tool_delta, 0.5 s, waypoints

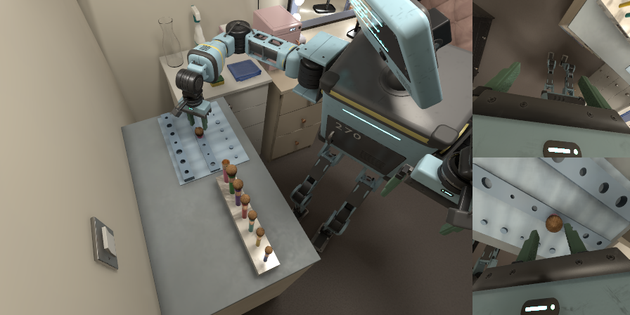R -159 726 675, 1 100 0, -91 1 42, 48. L 361 476 204, 0 100 0, -73 0 69, 110. Base. Camera 818, -1 82 58, 100 1 0

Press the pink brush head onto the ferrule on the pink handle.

R496506510500500500500 L501500500 B500500500
